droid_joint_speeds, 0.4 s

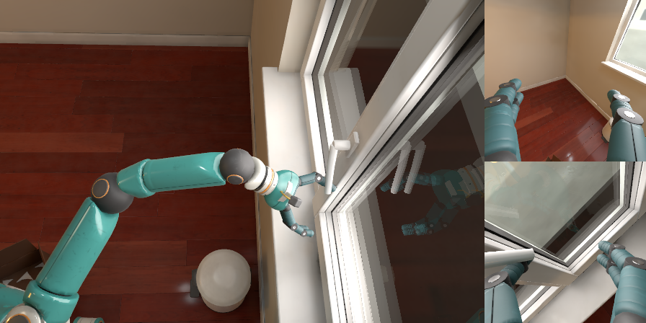R joints 106 46 83 66 72 55 -46, 262 -855 1287, -20 -82 -54, -74 49 -46, 98, tips 0 -57 146, 12 58 147, -12 58 147. L joints 52 84 37 128 -76 87 -56, 317 260 1395, 81 -51 -29, -53 -85 0, 126, tips 0 75 145, 12 -74 147, -12 -74 147. Torso joints 486. Camera -25 -630 2098, 45 -6 -89, -3 -100 5

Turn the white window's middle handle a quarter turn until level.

[0.01, 0.08, -0.17, -0.10, -0.20, 0.05, -0.27, 0.24, 0.000, -0.002, 0.000, 0.000, 0.000, 0.000, 0.000, 0.000, 0.000, 0.00, 0.00, -0.01, 0.00, 0.00, 0.00, 0.00, 0.00, 0.000, 0.000, 0.000, 0.000, 0.000, 0.000, 0.000, 0.000, 0.000, 0.000]
